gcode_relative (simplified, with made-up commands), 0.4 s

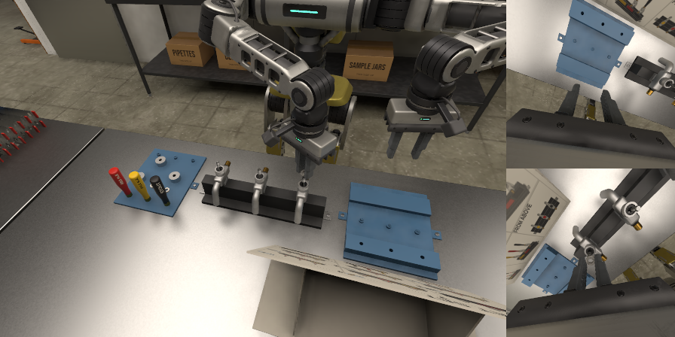R 467 122 1019, 0 0 -100, -47 -88 0, 16. L 378 313 1056, 0 0 -100, 29 -96 0, 40. Base. Camera 896 223 1498, -60 -33 -73, -40 91 -8

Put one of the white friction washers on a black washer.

T1 G91 G1 X2.4 Y-0.3 Z-8.6 A0.0 B0.0 C0.0 S0.0
